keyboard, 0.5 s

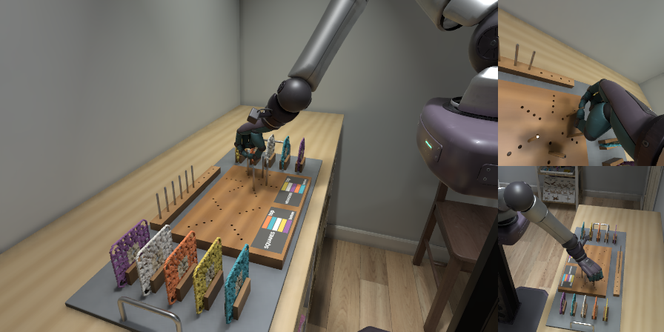R -1 337 758, -7 100 6, -71 -9 70, 0, tips 18 37 105, 20 52 107, 7 45 62, -10 42 56, -22 41 51. Base. Camera 421, 0 43 90, 100 0 0

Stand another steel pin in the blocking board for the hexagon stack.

> f2 thumb -1 -1 1 index 0 1 1
